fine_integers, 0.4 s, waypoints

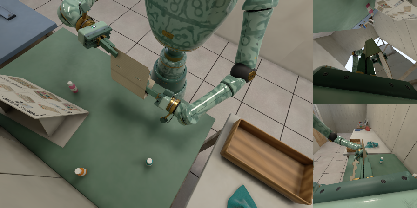R 427 -60 317, 8 97 -24, 97 -2 23, 1. L 410 64 174, -2 -100 1, 66 0 75, 2. Base. Camera 718 261 761, -41 -18 -89, -55 83 8
42677,-6038,31653,-13150,-15495,-12877,113,41025,6370,17353,14902,5493,-5856,153,0,0,0

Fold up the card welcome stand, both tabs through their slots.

39768,-6048,30966,-12291,-16981,-14482,0,41541,6409,17284,14134,8033,-8210,0,-24,39,4
